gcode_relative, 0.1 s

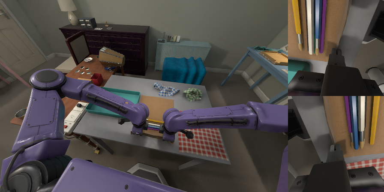R 335 -57 29, 0 0 -100, 100 2 0, 2. L 331 93 29, 0 0 -100, -100 -3 0, 2. Base. Camera 126 18 591, 64 15 -75, 23 -97 0

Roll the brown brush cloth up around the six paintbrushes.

T1 G91 G1 X3.1 Y0.2 Z3.4 A0.3 B0.2 C0.5 S3.0
T2 G91 G1 X2.4 Y-0.6 Z4.4 A0.0 B0.0 C0.0 S2.9
